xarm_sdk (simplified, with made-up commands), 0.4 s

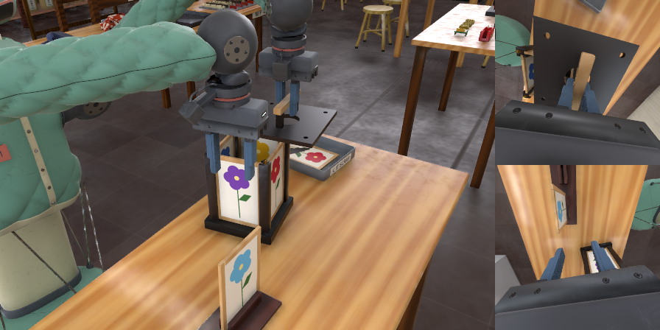R 791 174 279, 0 -1 -100, -92 -39 0, 51. L 700 416 280, 0 1 -100, 94 34 1, 16. Camera 1254 -232 657, -62 59 -52, 70 71 -2
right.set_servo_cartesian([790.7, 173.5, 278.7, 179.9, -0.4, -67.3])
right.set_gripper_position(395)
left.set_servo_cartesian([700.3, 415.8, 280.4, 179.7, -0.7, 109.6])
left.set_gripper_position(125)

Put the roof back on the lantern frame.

right.set_servo_cartesian([790.5, 172.9, 279.0, 179.9, -0.4, -67.3])
left.set_servo_cartesian([651.4, 354.2, 273.5, 180.1, -0.7, 112.9])
left.set_gripper_position(1)
